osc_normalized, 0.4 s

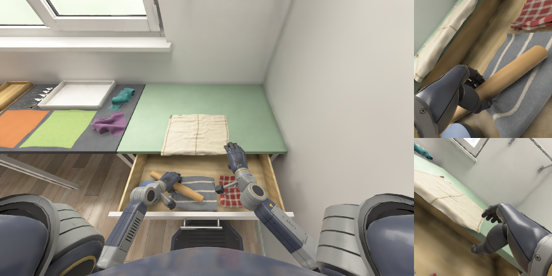R 418 -101 837, 56 10 -82, 81 14 57, 75, tips 15 2 125, 21 92 126, 4 92 125, -13 92 121, -27 94 107. L 325 164 682, 3 -1 -100, -87 49 -3, 36, tips 16 -21 124, 21 -72 125, 4 -71 125, -13 -71 121, -28 -68 109. Base. Head 0 54. Camera 104 0 1427, 58 0 -81, 0 -100 0

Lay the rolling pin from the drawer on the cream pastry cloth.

[0.000, 0.000, 0.000, 0.000, 0.000, 0.000, -0.57, 0.000, 0.000, 0.000, 0.000, 0.000, 0.000, 0.000, 0.000, 0.000, 0.000, 0.000, 0.000, 0.000, 0.000, 0.000, 0.004, 0.000, 0.074, 0.000, 0.000, 0.000, 0.57, 0.000, 0.000, 0.000, 0.000, 0.000, 0.000, 0.000, 0.000, 0.000, 0.000, 0.000, 0.000, 0.000, 0.000, 0.000, 0.000, 0.000, 0.000, 0.000, 0.000]
